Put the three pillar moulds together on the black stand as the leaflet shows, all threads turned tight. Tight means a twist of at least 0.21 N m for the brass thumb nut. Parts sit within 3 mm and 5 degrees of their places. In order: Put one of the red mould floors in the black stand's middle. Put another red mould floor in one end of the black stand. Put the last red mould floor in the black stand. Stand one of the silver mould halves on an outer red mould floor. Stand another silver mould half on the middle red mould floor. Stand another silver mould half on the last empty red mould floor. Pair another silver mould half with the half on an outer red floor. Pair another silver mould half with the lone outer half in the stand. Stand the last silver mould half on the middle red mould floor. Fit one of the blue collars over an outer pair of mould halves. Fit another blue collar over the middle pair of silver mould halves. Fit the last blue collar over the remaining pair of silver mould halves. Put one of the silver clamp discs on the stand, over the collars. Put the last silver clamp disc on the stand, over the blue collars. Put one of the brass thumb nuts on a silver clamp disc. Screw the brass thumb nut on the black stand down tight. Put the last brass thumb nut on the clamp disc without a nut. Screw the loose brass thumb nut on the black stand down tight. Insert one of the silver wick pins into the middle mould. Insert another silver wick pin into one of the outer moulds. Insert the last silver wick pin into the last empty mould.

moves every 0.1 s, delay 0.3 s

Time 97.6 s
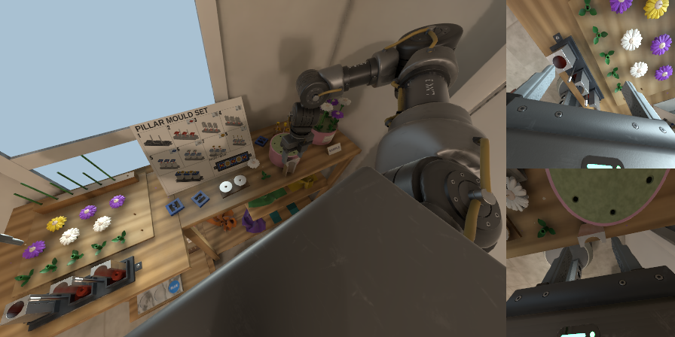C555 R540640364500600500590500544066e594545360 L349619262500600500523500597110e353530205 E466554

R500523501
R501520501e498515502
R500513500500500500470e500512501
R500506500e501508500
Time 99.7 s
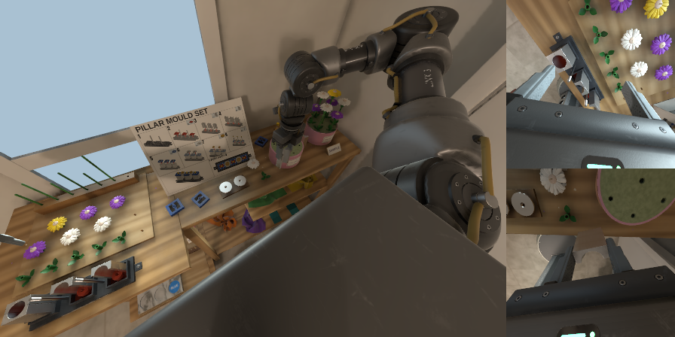C555 R527625359500600501572500570050e586538362 L349619262499600500523500597110e352530205 E466554

R440491472499459500500e432485500
R440497473499459501500e433492497
R441500473499460501500e434495492
R440500473500460501500e435495487
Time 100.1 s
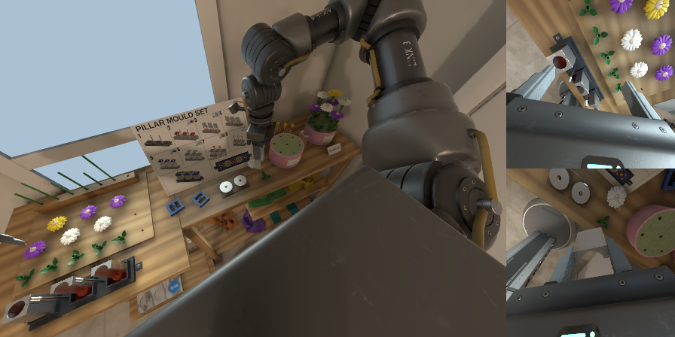C555 R502612348501600500519500598050e560522364 L350619262500600500523500597110e353530205 E466554

R441500472500460501500e437497482
R441499472500460501500e439497477
R441499473500460501500
R442499473500460500500
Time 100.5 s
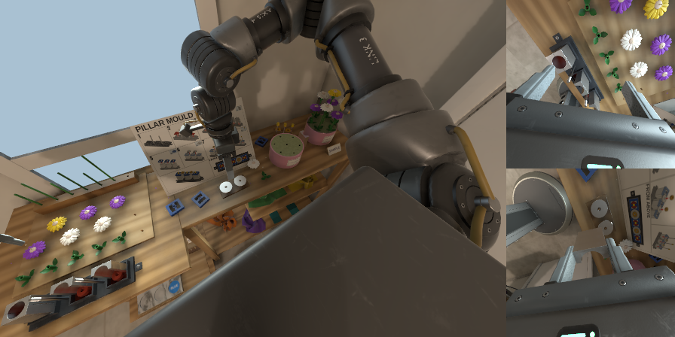C555 R473612334500600500452500588050e524519358 L350620262500600500523500597110e353530205 E466554

R442500474500460500500
R445500475500462501500
R456499480500469501500
R468499485500478501500
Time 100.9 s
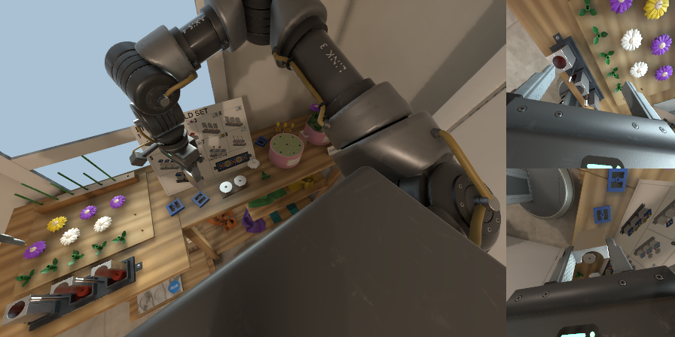C555 R450612323501600500414501552050e505518349 L350620262500600500523500597110e353530205 E466554

R482499492500487501500
R494499498
R499499501500499500500
hold
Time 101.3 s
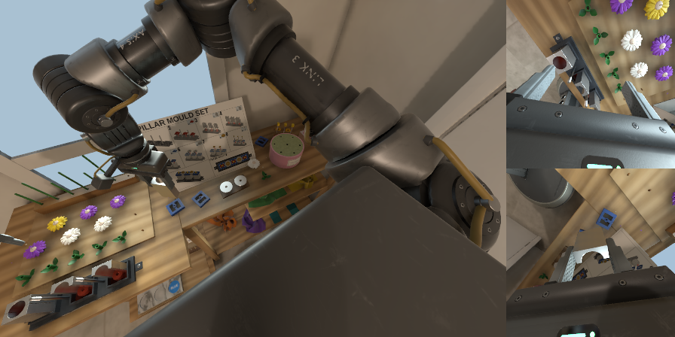C555 R433612315500600500401500513050e488519336 L350620263500600500523500597110e353530205 E466554

hold
hold
B500500503
B500500513
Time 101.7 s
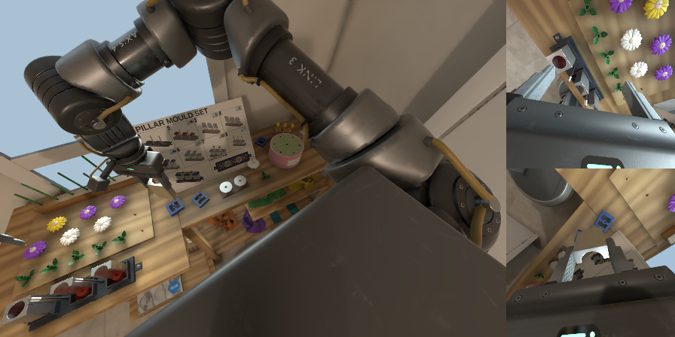C555 R432612315500600500401500510050e486519334 L350620262500600500523500597110e353530205 E466554

B500500527
L499500498 B500500541
R499499497 B500500553
R498499497 L499500497 B500500562
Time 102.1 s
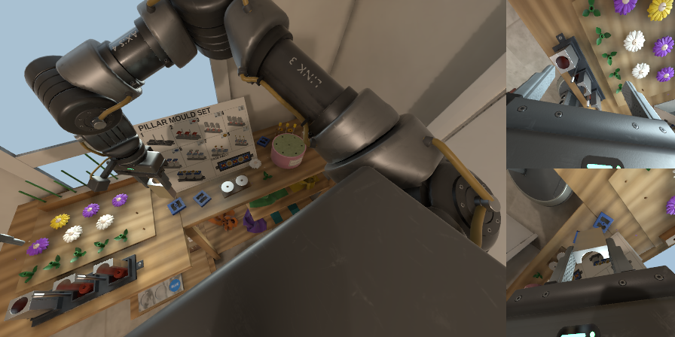C555 R432612315500600500401500511050e486519333 L349619262499600500523500597110e352530204 E466554

L500500498 B500500569
B500500572
R501499499500499501500 L501499499 B500500572
B500500571
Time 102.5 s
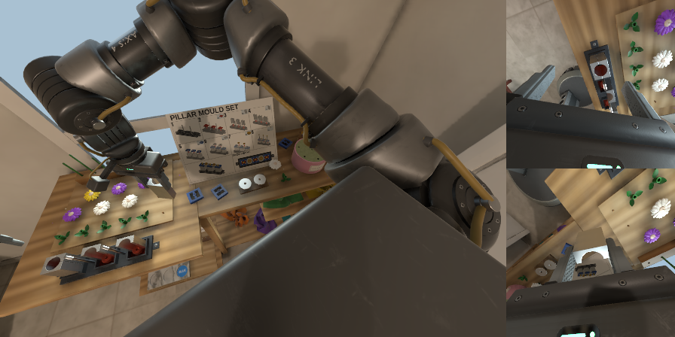C555 R432612315501600500401501511050e490519334 L350620262500600500523500597110e353530209 E466554

R501499500500500500500 B500500567
B500500560
B500500550
B500500537
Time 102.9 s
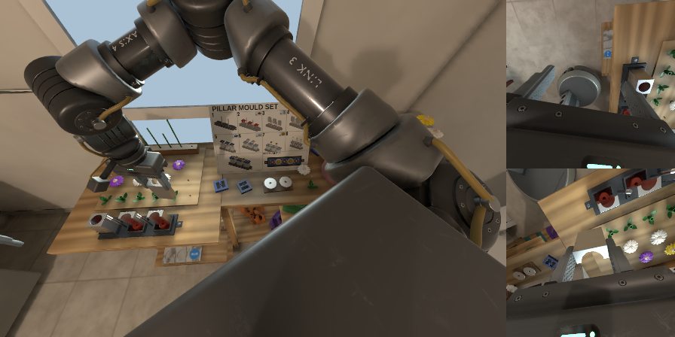C555 R432612315500600500400500510050e489519334 L349620262500600500523500597110e353530208 E466554

R502500502 L502499502 B500500524
L502499503 B500500510
R502500502
L501500502
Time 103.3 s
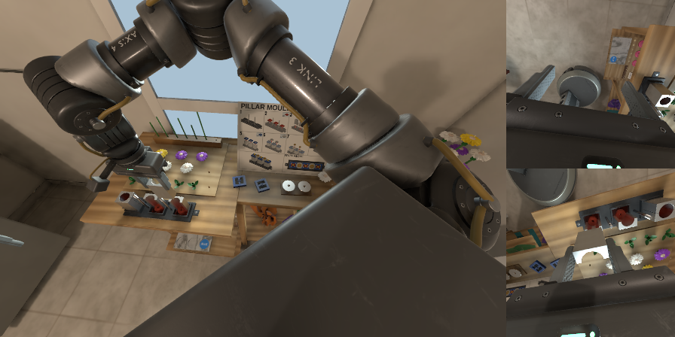C555 R432612315500600500401500510050e487519334 L350620262500600500523500597110e353530205 E466554

hold
hold
hold
R500504499
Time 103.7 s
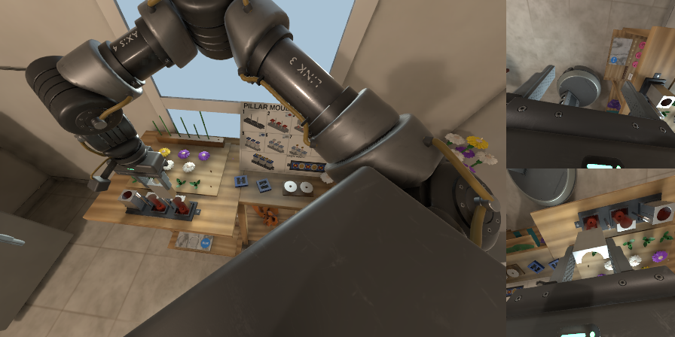C555 R432612315500600500401500510050e486519334 L350620262500600500523500597110e353530205 E466554

R501512500
R501523500
R500532498500501500500
R499540498
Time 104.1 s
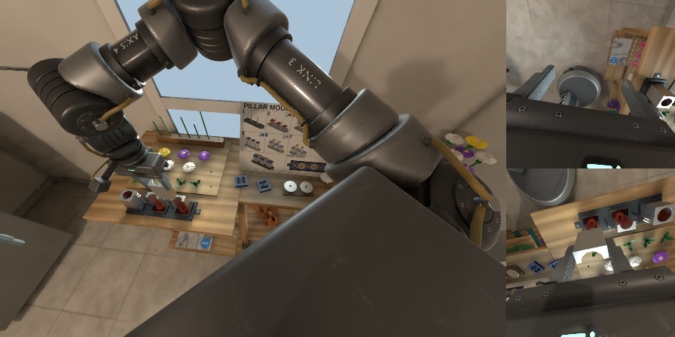C555 R432614315500600500401500510050e486520334 L350620262500600500523500597110e353530205 E466554

R500544498
R500543498
R501537499
R501525499501501501500
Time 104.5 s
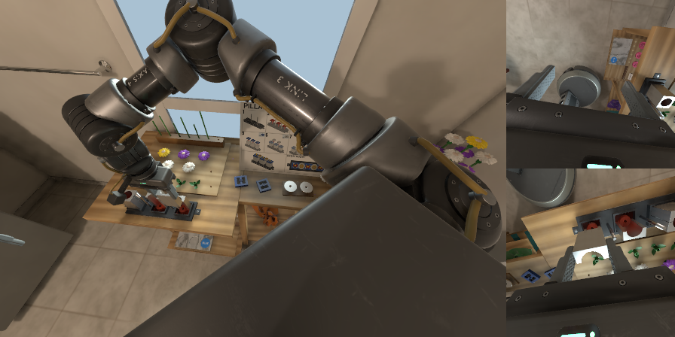C555 R432631314500600500401500511050e482532335 L350620262500600500523500597110e353530205 E466554

R501515499
R500506500500500500500
R500501500
hold
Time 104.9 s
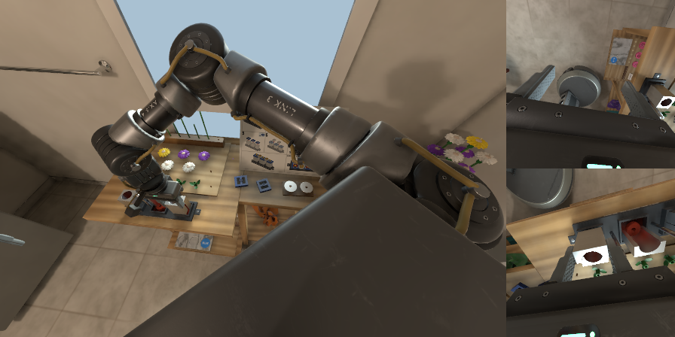C555 R432643314500600501401500512050e480540335 L350620262500600500523500597110e353530205 E466554

hold
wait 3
R500498500
hold
hold
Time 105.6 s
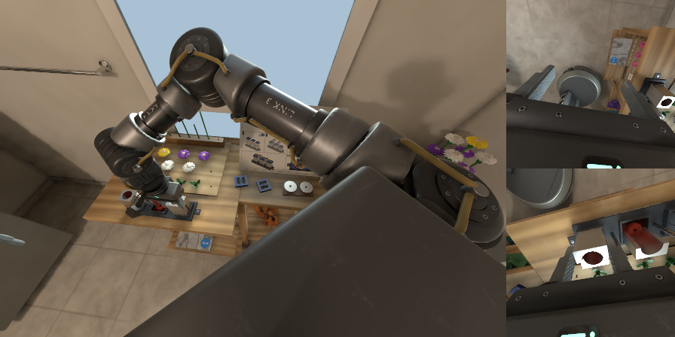C555 R432644314500600500401500512050e480542335 L350620262500600500523500597110e353530205 E466554

R501500500
hold
R501499501
R501499503
R501499504
R501499504
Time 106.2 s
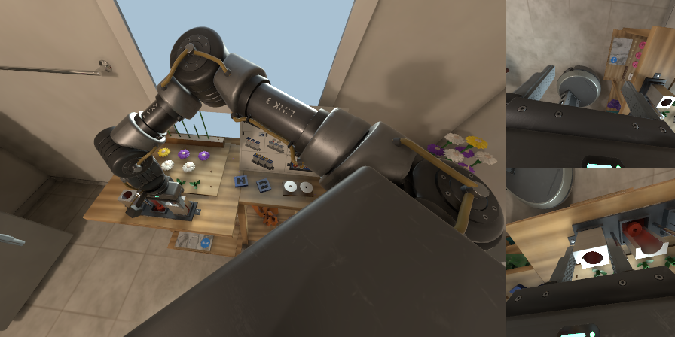C555 R432644314500600500401500512050e480541335 L350620262500600500523500597110e353530205 E466554

R500501502
R500503501
R500504500
R500504500
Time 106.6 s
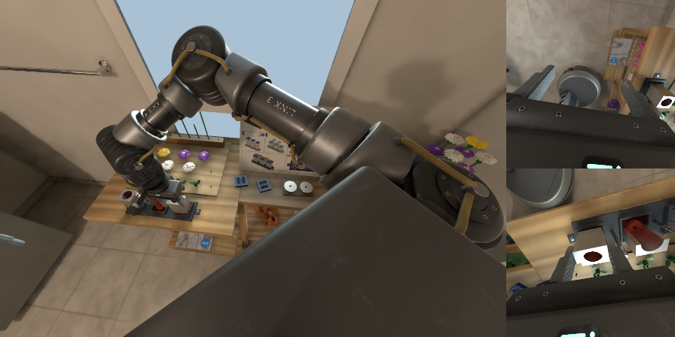C555 R432644315500600500401500511050e480541336 L350620262500600500523500597110e353530205 E466554

R501505500
R501505500
R500504500
R500504500
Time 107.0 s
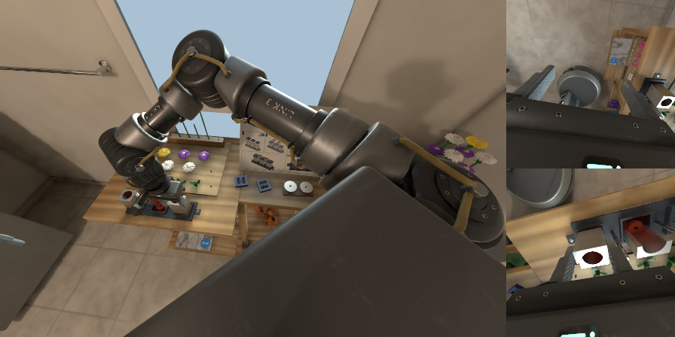C555 R432646315500600500401500511050e480543336 L350620262500600500523500597110e353530205 E466554

R500504500
R501503500
R501502500
hold
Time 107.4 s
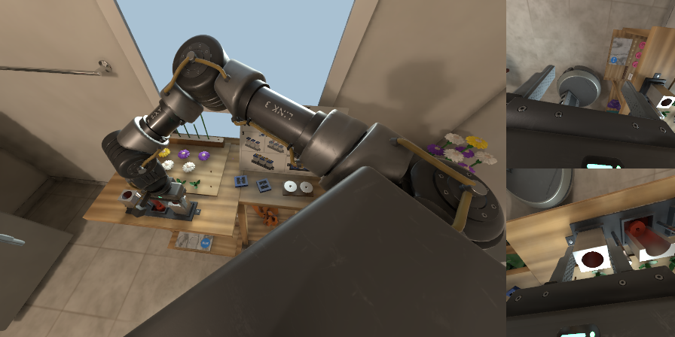C555 R432648316500600500401500512050e480545336 L350620262500600500523500597110e353530205 E466554

hold
hold
R500501500500500500510
R500501500500500500505
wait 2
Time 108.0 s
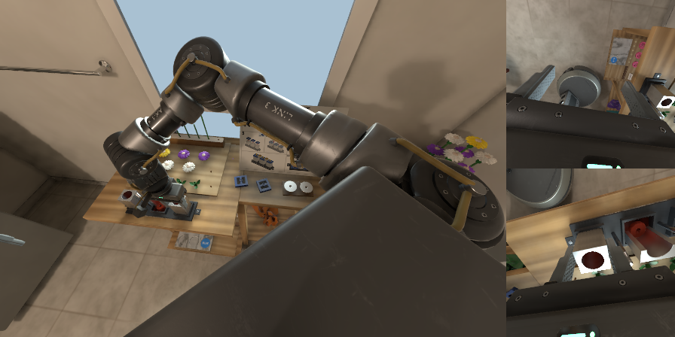C555 R432648316500600501401499511050e480545336 L350620262500600500523500597110e353530205 E466554

hold
hold
hold
hold
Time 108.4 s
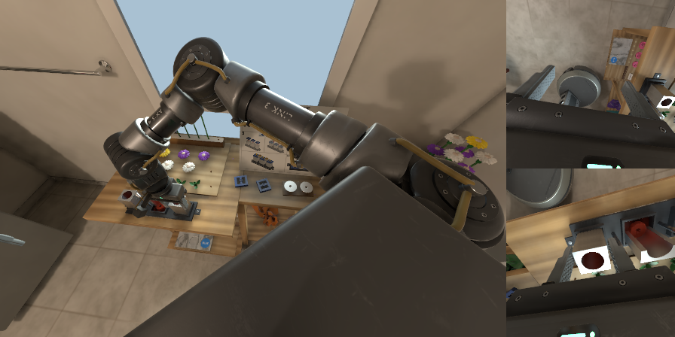C555 R432649316500600500401500511055e480545336 L350620262500600500523500597110e353530205 E466554

hold
R501490500
R501479500
R502466501
R504457503500501500500
R514461510500505499500
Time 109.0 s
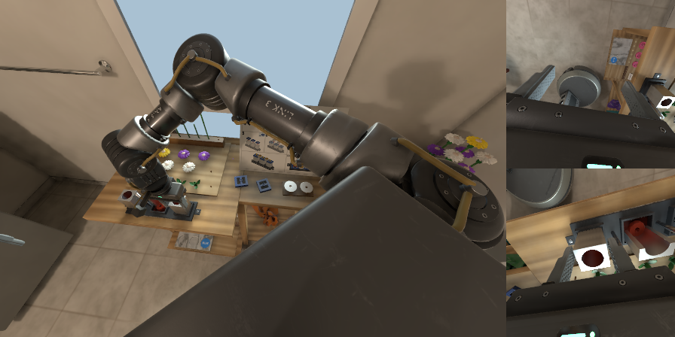C555 R432644315500600500401500511055e481542336 L350620262500600500523500597110e353530205 E466554

R526473518500510499500
R540488528500515500500
R550497536499519500500
R557500540499520500500
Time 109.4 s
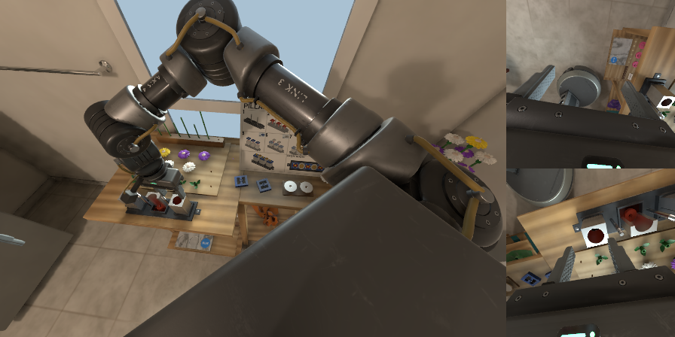C555 R438629320500600501402500519055e488530341 L350620263500600500523500597110e353530205 E466554

R558500540500521500500e556497532
R557500539500521499500e557497527
R556500538500521499500e559499523
R556500539500521500500e562500519
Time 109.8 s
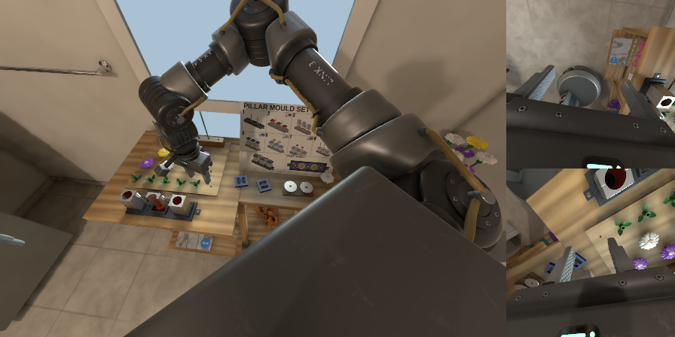C555 R461628336499600500412499547055e511529356 L349620262500600500523500597110e353530205 E466554

R556500539500521500500
R556500539500520499500
R554500537500519499500
R544499531500517500500
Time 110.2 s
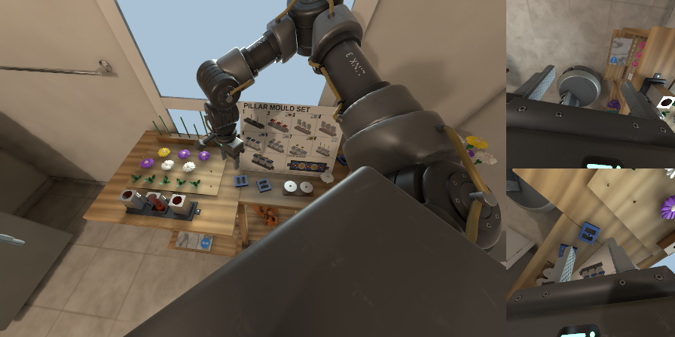C555 R485628353499600500431499572055e538529366 L350620262500600500523500597110e353530205 E466554

R533500523500513500500
R519500513500507499500
R508500506500503499500
hold
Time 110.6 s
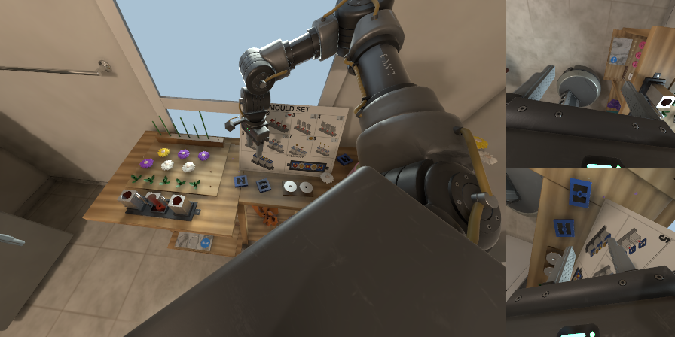C555 R503628366499600500450500586055e556531367 L349619262500600500523500597110e353530205 E466554

hold
hold
hold
hold
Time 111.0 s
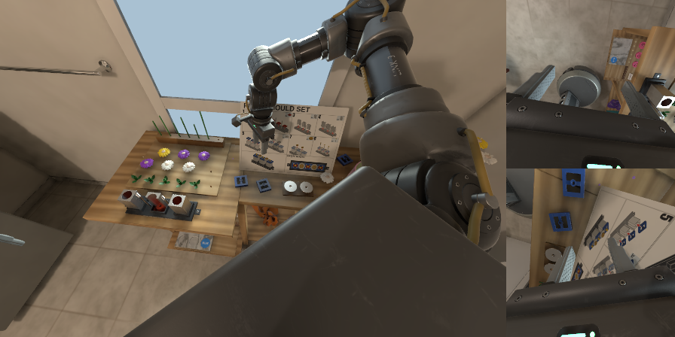C555 R507628369500600500454501589055e561531367 L350620262500600500523500597110e353530205 E466554

B500500493
B500500481
R501500500 L501500501 B500500467
R503500501 L502499502 B500500455
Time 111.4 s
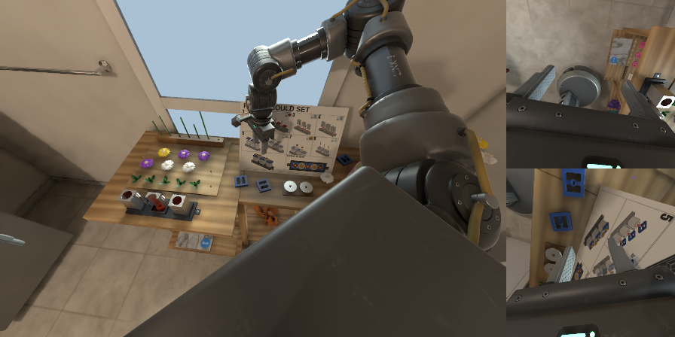C555 R507628369500600500454500589055e561531367 L350620262500600500523500597110e353530205 E466554

B500500444
L502499502 B500500436
R501500500 B500500430
B500500426
